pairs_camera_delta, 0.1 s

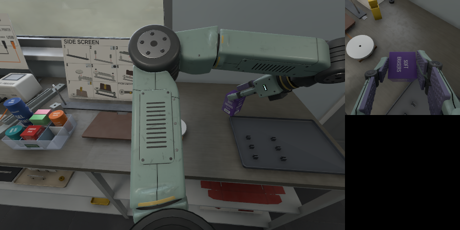R 229 -74 524, -41 13 90, 80 -42 43, 49. Base. Head 0 44. Camera 509, 0 -72 -69

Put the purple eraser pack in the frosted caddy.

position x=-59 y=+1 z=-6 rotation rx=-0.2 ry=-3.7 rz=-3.3 grip=-12 | base forward=+0 left=+0 turn_left=+0.0
